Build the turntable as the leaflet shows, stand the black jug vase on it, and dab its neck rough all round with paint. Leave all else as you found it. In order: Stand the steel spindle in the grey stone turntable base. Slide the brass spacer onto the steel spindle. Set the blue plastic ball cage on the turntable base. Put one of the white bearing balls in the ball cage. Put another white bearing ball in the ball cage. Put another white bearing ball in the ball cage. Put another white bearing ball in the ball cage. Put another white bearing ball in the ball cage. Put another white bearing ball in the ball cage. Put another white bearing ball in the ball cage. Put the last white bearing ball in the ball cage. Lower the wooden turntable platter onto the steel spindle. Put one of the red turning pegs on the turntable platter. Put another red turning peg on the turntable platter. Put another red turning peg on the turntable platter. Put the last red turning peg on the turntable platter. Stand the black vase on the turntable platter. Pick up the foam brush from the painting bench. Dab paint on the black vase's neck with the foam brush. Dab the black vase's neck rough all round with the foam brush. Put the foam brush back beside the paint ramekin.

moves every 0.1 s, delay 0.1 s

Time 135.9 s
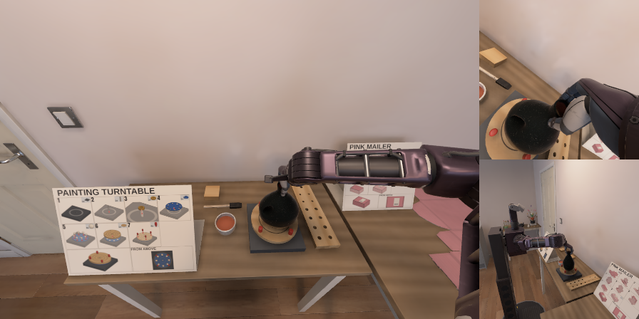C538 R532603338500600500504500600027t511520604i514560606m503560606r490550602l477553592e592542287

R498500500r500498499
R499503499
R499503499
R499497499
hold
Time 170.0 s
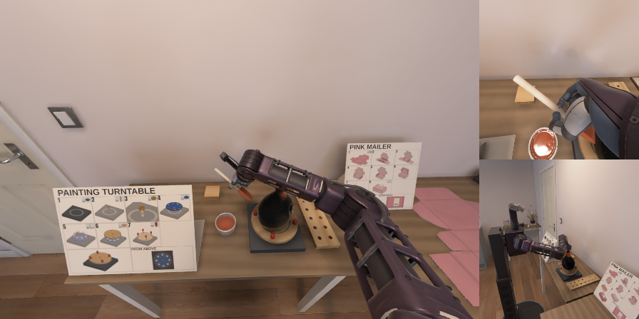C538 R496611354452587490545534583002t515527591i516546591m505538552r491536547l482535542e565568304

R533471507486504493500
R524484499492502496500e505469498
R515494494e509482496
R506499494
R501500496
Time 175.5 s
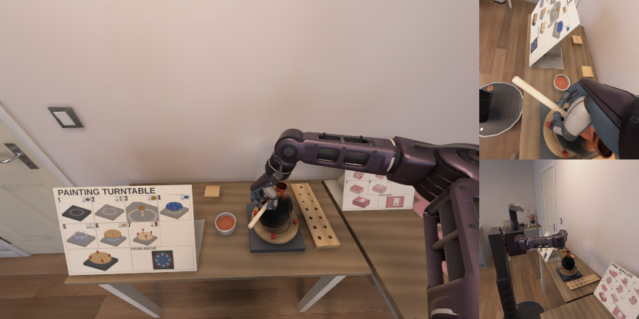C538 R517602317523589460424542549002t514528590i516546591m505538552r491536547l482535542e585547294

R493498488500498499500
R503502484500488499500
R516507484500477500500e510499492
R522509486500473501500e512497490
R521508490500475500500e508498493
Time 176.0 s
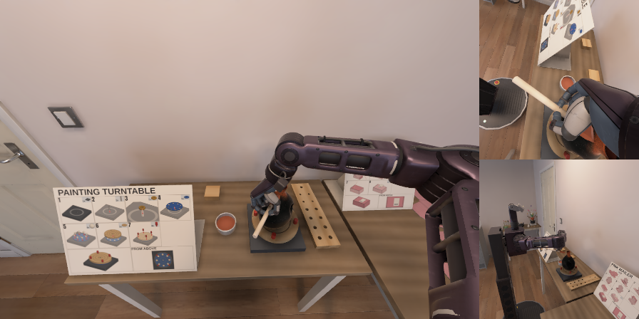C538 R521603312531589466415542532002t514528590i516546591m505538552r491536547l482535542e588546292

R513506500500485500500e503498497
R506504509e497495501
R501502510
R499500503
R498498493
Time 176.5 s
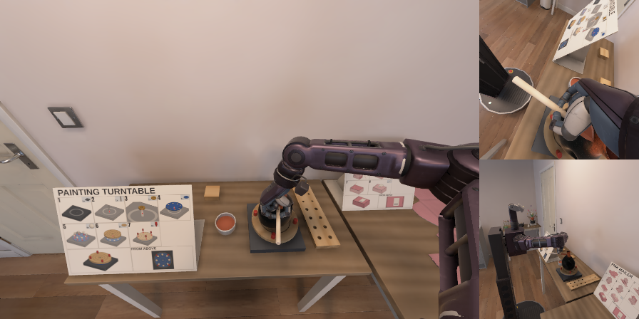C538 R526606313536589472410542516002t514528590i516546591m505538552r491536547l482535542e587545291

R498496486500498499500
R508493487500488499500e505492494
R520490493500477500500e507484490
R525489497500473500500e506480489
R522491500500476500500e503484492
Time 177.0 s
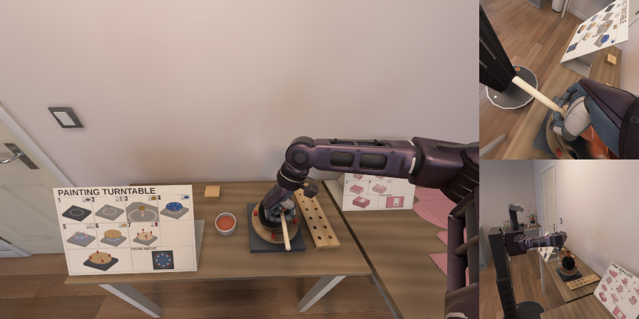C538 R531603309541589480409542497002t514528590i516546591m505538552r491536547l482535542e590540288

R512496506500485500500e498490498
R502500512
R497501510
R498500503
R500499492
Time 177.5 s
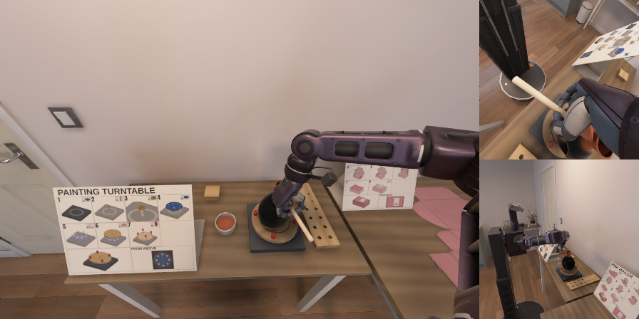C538 R535601313544589488411542481002t514528590i516546591m505538552r491536547l482535542e588537288

R503498486500498500500
R512502492500487500500e506497494
R521507501500476500500e503497496
R524509506500473499500e501498498
R521508507500476499500e500497499
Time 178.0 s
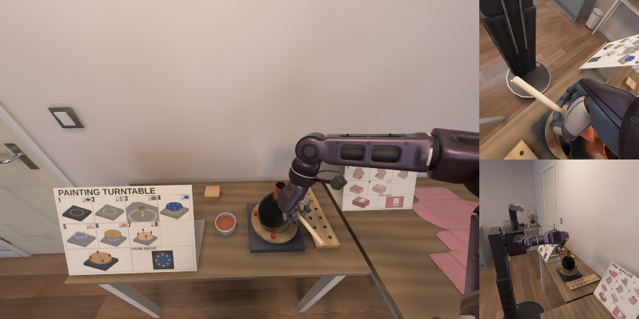C538 R542603312546589498417541462002t514528590i516546591m505538552r491536547l482535542e591537286

R509506510500486500500e494495504
R497504512e491499508
R493501508
R496500502
R503498494
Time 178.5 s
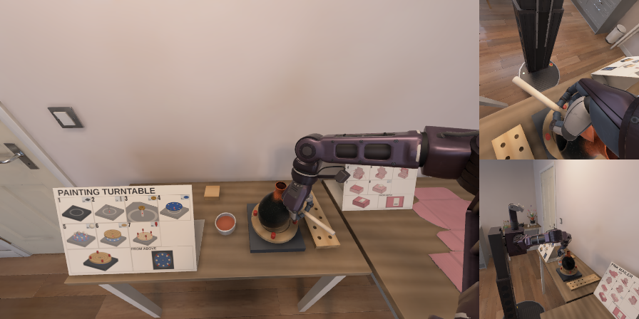C538 R545606316545589505425541448002t514528590i516546591m505538552r491536547l482535542e588536288

R506497488
R505497490
R501499495
hold
hold
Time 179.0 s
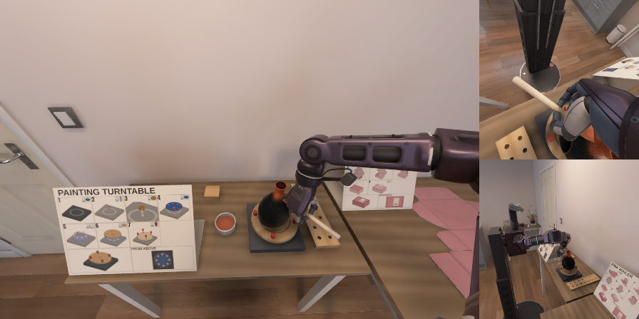C538 R546605314545589505425541449002t514528590i516546591m505538552r491536547l482535542e590536286

hold
R499498490501504500500
R496497483503509501500
R480497485505517503500
R460498492506523504500e491491505
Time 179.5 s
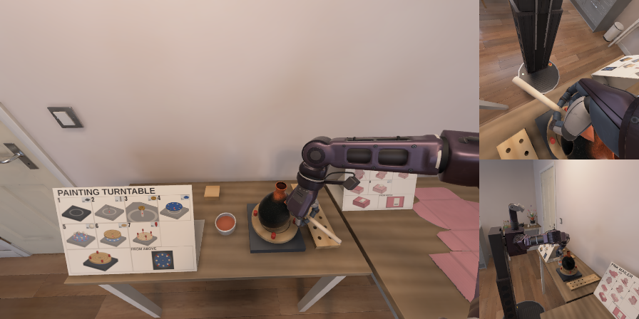C538 R545605309545589504420542456002t514528590i516546591m505538552r491536547l482535542e593535283

R447499496506527505500e481487513
R443499498506528505500e475486516
R444500499506529505500e473485516
R446501500506529505500e470489518
R449504503506528506500e470495518
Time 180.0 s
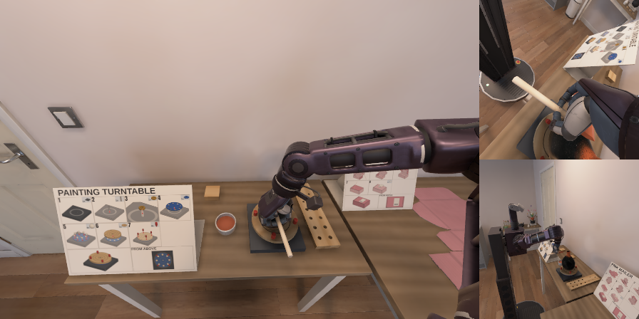C538 R519604308538592494407538503002t514528590i516546591m505538552r491536547l482535542e580528291

R451508507507528506500e466495518
R455512513507528505500
R459516518507529505500
R464522524507529505500
R469527530507528505500
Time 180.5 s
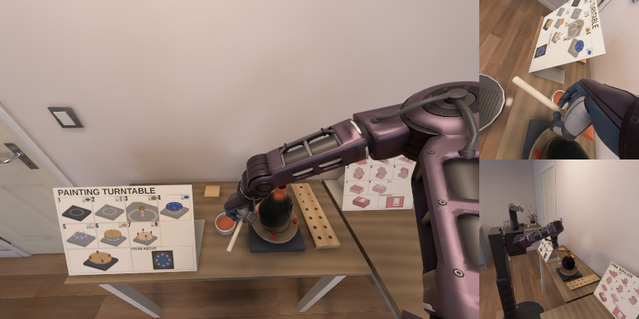C538 R497610313525596488419527551002t514528590i516546591m505538552r491536547l482535542e561528301

R476533537507528505500
R481537543508528505500
R485540546508527505500
R487541548507526505500
R489542549507526504500
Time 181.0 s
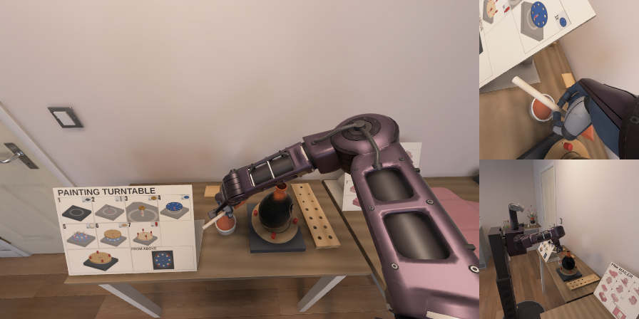C538 R486628333511599490451514586002t514528590i516546591m505538552r491536547l482535542e548548309

R491542548507526504500
R491542547507525504500e477562499
R491542545507524503500
R494540535506520502500
R495535524505514502500
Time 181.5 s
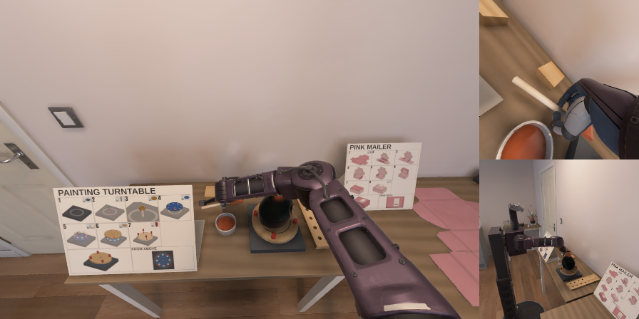C538 R480650357502600497491503599002t514528590i516546591m505538552r491536547l482535542e534575307

R498527513503507501500
R499518505502503500500
R500509501
hold
hold
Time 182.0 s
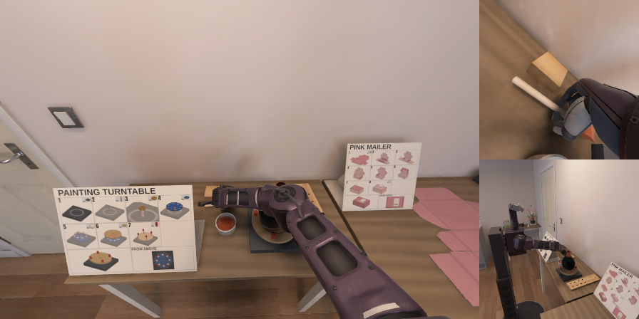C538 R480660362500600500500500600002t514528590i516546591m505538552r491536547l482535542e528583305

hold
R499501499
R499503499
R499505499
R500505499
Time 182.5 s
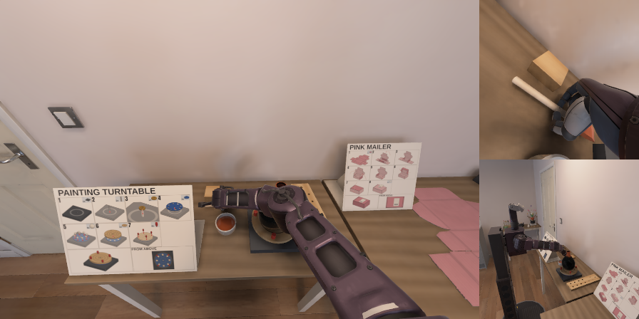C538 R480661362500600500500500600002t514528590i516546591m505538552r491536547l482535542e528584304

R500505499
R500505499
R499506499
R499504499e500507497
R499499499i500496499e501499500
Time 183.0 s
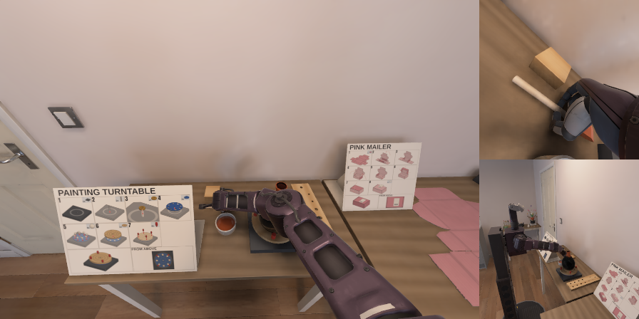C538 R480663363500600500500500600002t514527590i516546591m505538552r491536547l482535542e527586303

hold
hold
Rt502505499
hold
R500500499
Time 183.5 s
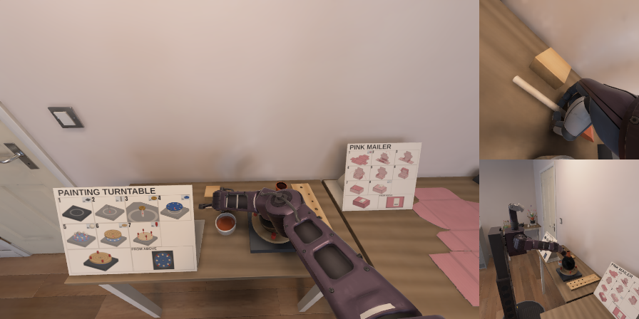C538 R480663363500600500500500600002t515528590i516546592m505538552r491536547l482535542e527585304

Rt501505498
Rt500502499i500498499
Rt500499500i500501500
Rt500498500i500502500
Rt500496500i499504500
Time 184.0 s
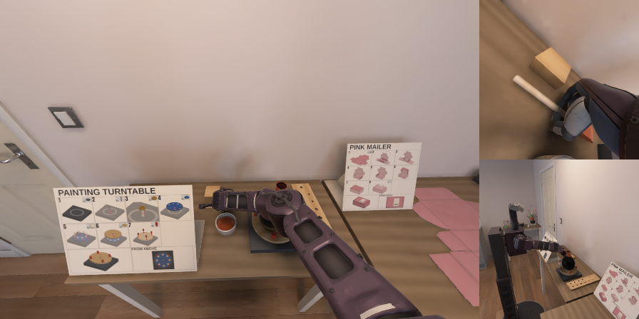C538 R480663363500600500500500600003t515526591i515547591m505538552r491536547l482535542e527585304

Rt499489500i498514500m500499503r500500501l500499502
Rt499488500i498516500m500499505r500499503l500499503
Rt498489500i498515499m500500505l500498505
Rt499494500i499510500m500500505r500499505l500500503
R499499499t500501500i500504500m500500506r500499506l501499505e502504499
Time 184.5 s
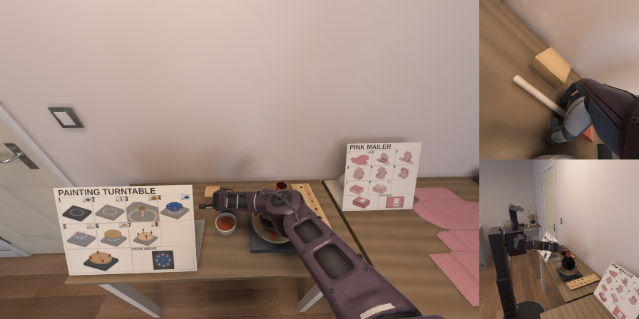C538 R480663363500600500500500600025t513513590i513564591m505537557r491535550l481533546e527585304

R499497499i500496500m500500504r500499504l501500503e504505499
R500491499t500506499i501491499m500500499r500500499l501500500
R500483499t500505499i501492499
R500473499t500502500i500499501m500500501r500500501l500500501
R499463499t500498501i499501501
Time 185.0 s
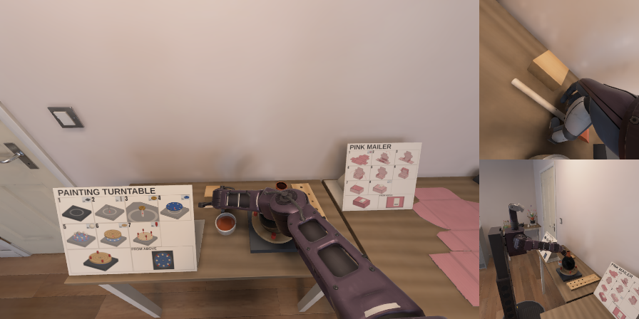C538 R480658362500600500500500600017t513518590i514559590m505537560r491534553l482533548e531583305

R499461499t500499500i500499500m500500502l500500501
R499465499t501500500i500501500m500500501l500500501e509476507
R500475499
R499482499
R499491499
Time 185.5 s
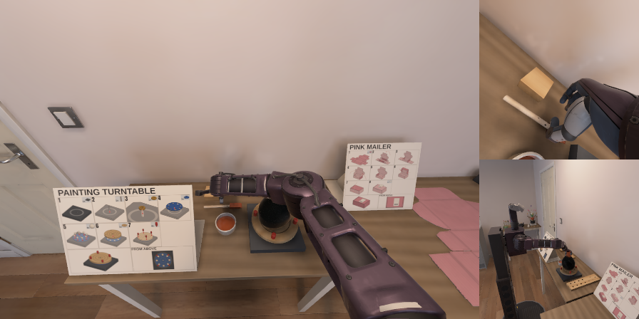C538 R480642362500600500500500600018t514518590i514561591m505537562r491534555l482533550e535573308

hold
hold
R499499499
hold
hold
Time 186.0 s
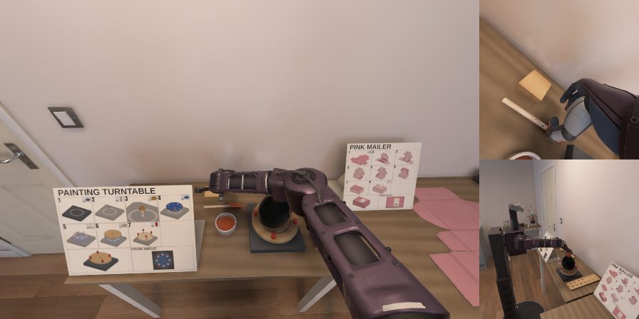C538 R480641362500600500500500600018t514518590i514561591m505537562r491534555l482533550e536572308

hold
hold
hold
hold
hold
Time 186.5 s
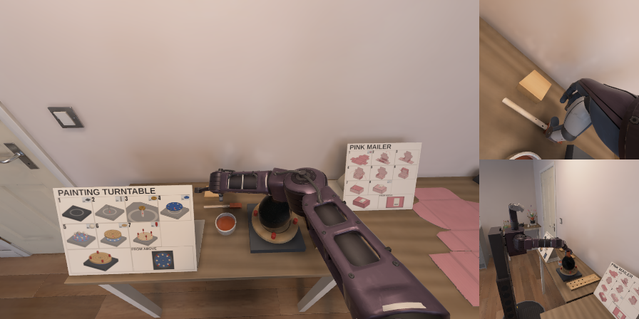C538 R480641362500600500500500600018t514518590i514561591m505537562r491534555l482533550e536572308

hold
hold
hold
hold
hold
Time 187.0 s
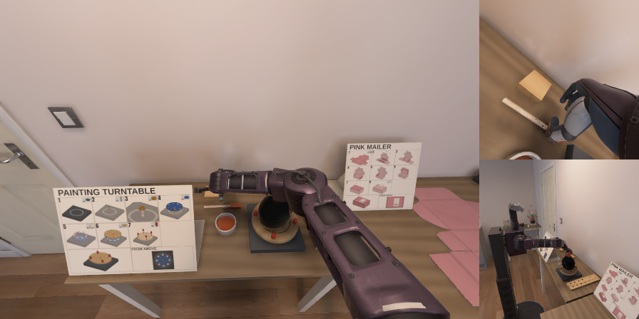C538 R480641362500600500500500600018t514518590i514561591m505537562r491534555l482533550e536572308

hold
hold
